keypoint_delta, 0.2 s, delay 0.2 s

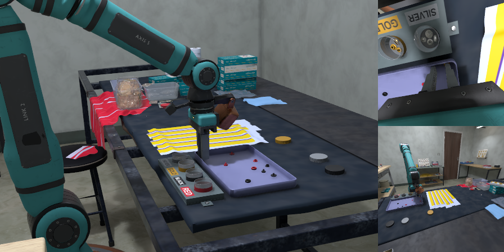R 18 439 1281, -1 100 0, -28 0 96, 22. Camera 464, -1 27 96, 100 5 0

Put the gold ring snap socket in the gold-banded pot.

R501506499499500499499501499
